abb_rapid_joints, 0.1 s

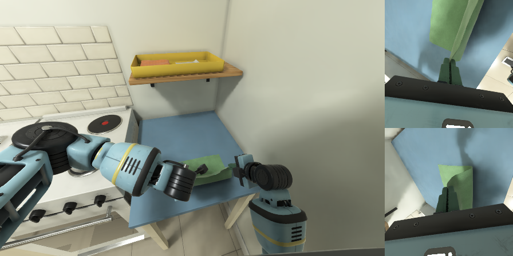R joints 20 -4 1 129 11 -90 77, 467 -193 908, 65 24 -73, -71 -15 -68, 2. L joints 103 15 -109 118 49 -89 31, 419 40 907, 50 10 -86, -84 -17 -51, 2. Torso joints 473. Base. Head -3 40. Camera 153 -4 1402, 76 -4 -64, -5 -100 0
T_ROB_R: MoveAbsJ [19.6,-4.4,0.6,128.5,10.6,-89.6,77.5], vmax, fine, tool0;
T_ROB_R: g_MoveTo 1.7;
T_ROB_L: MoveAbsJ [103.1,14.7,-109.4,117.6,49.2,-89.1,31.0], vmax, fine, tool0;
T_ROB_L: g_MoveTo 1.8;
Set_torso [472.9];
Set_base [0.0,0.0,0.0];
Set_head [-2.8,40.1];

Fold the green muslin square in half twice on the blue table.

T_ROB_R: MoveAbsJ [26.9,-4.8,-0.2,122.4,8.7,-94.6,78.9], vmax, fine, tool0;
T_ROB_R: g_MoveTo 2.4;
T_ROB_L: MoveAbsJ [103.8,16.6,-106.4,111.7,56.4,-84.9,22.6], vmax, fine, tool0;
T_ROB_L: g_MoveTo 3.2;
Set_base [-0.1,-0.1,0.0];
